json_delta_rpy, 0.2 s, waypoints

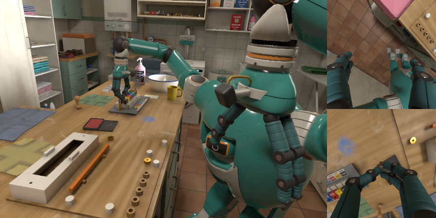R 344 -459 162, 2 3 -100, 86 51 3, 0, tips 0 -9 145, 12 11 147, -12 4 145. L 369 295 292, 0 0 -100, 0 -100 0, 126, tips 0 75 145, 12 -74 147, -12 -74 147. Base. Camera 626 487 485, -44 -82 -36, -89 46 5

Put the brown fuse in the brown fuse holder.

{"right": {"position": {"x": -29.0, "y": -59.9, "z": 0.0}, "rotation": {"roll": 0.0, "pitch": -0.1, "yaw": -14.4}, "thumb": {"thumb_x": 0.0, "thumb_y": 4.2, "thumb_z": -2.2}, "index": {"index_x": 0.0, "index_y": -6.4, "index_z": -2.7}, "middle": {"middle_x": 0.0, "middle_y": 0.6, "middle_z": 0.0}}, "left": {"position": {"x": 0.1, "y": 0.0, "z": 0.0}, "rotation": {"roll": 0.1, "pitch": 0.0, "yaw": 0.0}}, "base": {"forward": -0.1, "left": 0.0, "turn_left": 0.0}}
